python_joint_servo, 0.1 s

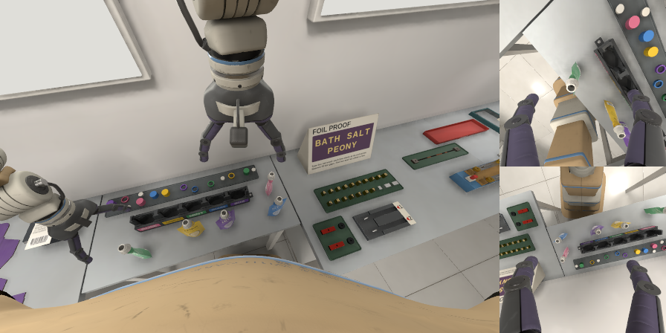R joints 143 -11 -105 91 -59 51 110, 284 17 471, 0 0 -100, 0 100 0, 126, tips 0 -74 146, 0 74 147. L joints 71 82 -85 136 -82 -10 -54, 206 410 216, -2 -2 -100, 96 -29 -2, 126, tips 0 75 146, 0 -74 147. Torso joints 660. Base. Head 0 55. Camera 86 4 719, 57 0 -82, 0 -100 0
right.servo_j([2.499, -0.195, -1.837, 1.592, -1.029, 0.890, 1.917])
right.gripper.move(0.126)
right.move_thumb(0.000, -0.074, 0.146)
right.move_index(0.000, 0.074, 0.147)
left.servo_j([1.239, 1.435, -1.483, 2.381, -1.433, -0.179, -0.936])
left.gripper.move(0.126)
left.move_thumb(0.000, 0.075, 0.146)
left.move_index(0.000, -0.074, 0.147)
torso.move(0.660)
base.move(0.000, 0.000, 0.000)
head.move(0.001, 0.959)

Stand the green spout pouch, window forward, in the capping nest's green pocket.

right.servo_j([2.500, -0.196, -1.838, 1.589, -1.030, 0.892, 1.915])
left.servo_j([1.335, 1.399, -1.597, 2.406, -1.420, -0.214, -0.885])
head.move(0.002, 0.959)
